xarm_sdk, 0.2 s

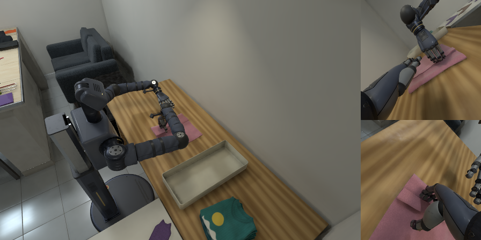R 462 45 843, -2 -35 -94, 4 94 -35, 68, tips 15 5 124, 21 88 125, 4 88 126, -13 88 122, -27 91 109. L 567 218 864, 2 -37 -93, -6 93 -37, 29, tips 57 -103 75, 27 -142 97, 4 -152 103, -18 -145 97, -39 -120 89. Base. Camera 27 -858 1896, 39 61 -69, 84 -54 0
right.set_servo_cartesian([462.5, 45.4, 843.0, -159.6, -0.1, 177.3])
right.set_gripper_position(603)
right.move_thumb(14.9, 5.1, 124.3)
right.move_index(20.9, 88.3, 125.0)
right.move_middle(4.2, 88.2, 125.8)
right.move_ring(-12.9, 88.2, 121.7)
right.move_little(-27.3, 90.6, 108.7)
left.set_servo_cartesian([566.8, 218.0, 863.8, -158.3, -0.3, -176.7])
left.set_gripper_position(257)
left.move_thumb(56.8, -103.4, 74.6)
left.move_index(26.7, -142.4, 97.5)
left.move_middle(4.5, -152.3, 102.8)
left.move_ring(-17.9, -145.3, 97.5)
left.move_little(-39.1, -119.6, 89.5)
base.move(0.0, 0.0, 0.0)

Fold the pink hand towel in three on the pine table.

right.set_servo_cartesian([462.5, 45.3, 843.0, -159.6, -0.1, 177.3])
right.set_gripper_position(602)
right.move_thumb(15.0, 5.2, 124.4)
right.move_index(20.8, 88.3, 125.0)
right.move_middle(4.2, 88.7, 125.8)
right.move_ring(-12.8, 88.3, 121.7)
right.move_little(-27.2, 90.8, 109.0)
left.set_servo_cartesian([560.1, 222.0, 856.2, -158.3, -0.3, -176.7])
left.set_gripper_position(259)
left.move_thumb(55.8, -103.3, 75.1)
left.move_index(26.9, -142.9, 96.8)
left.move_middle(4.3, -152.7, 102.2)
left.move_ring(-17.9, -146.2, 95.6)
left.move_little(-39.9, -122.6, 85.5)
